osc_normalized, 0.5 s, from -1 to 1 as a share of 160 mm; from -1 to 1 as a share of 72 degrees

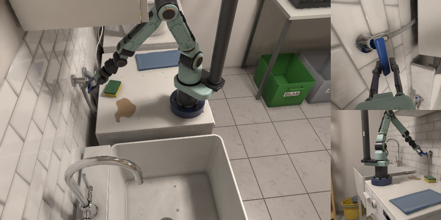R 332 -273 507, 53 -52 -67, -49 46 -74, 20. Camera 700 427 1215, -51 -41 -76, -62 78 0

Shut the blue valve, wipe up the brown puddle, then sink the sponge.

[-0.004, 0.001, -0.012, -0.008, 0.011, 0.010, 0.69]
